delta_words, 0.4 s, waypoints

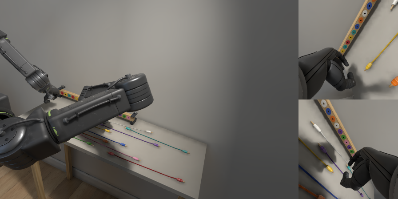R -103 575 735, 31 94 -11, 35 0 94, 10, tips 14 24 90, 14 56 92, 5 37 62, -8 34 56, -18 33 50. L -424 577 842, -31 95 11, -35 0 -94, 10, tips 14 -23 90, 15 -55 92, 5 -36 62, -8 -34 56, -18 -33 50. Base. Camera 647, 8 50 86, 99 -16 0

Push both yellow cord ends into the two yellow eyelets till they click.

R left 2 down 22 away 2 tipaway 0 open 1t500500501i500500500m501500500r500500500l500500500 L right 8 down 22 near 1 ccw 1 open 1t500500500i500500500m500500500r500500500l501500500 B500500500
